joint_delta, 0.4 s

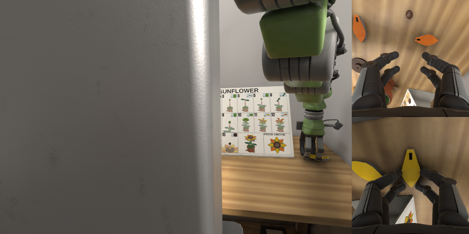R joints 24 49 11 20 150 97 -48, 620 -435 15, 0 0 -100, -100 9 0, 35, tips 18 -24 147, 18 27 146, -18 18 145, -18 -19 145. L joints 9 5 63 39 52 -137 -122, 563 274 121, 0 0 -100, 97 26 0, 48, tips 19 32 147, 18 -32 147, -18 -32 146, -18 32 146. Torso joints 665. Base. Camera -217 -128 402, 94 24 -26, 23 -97 -7

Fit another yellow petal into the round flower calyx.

R500437608523461591458485t500508498i500488497m500496499r500504499 L500498502501501499501501t500501500i500499500m500500500r500500500 B500500500
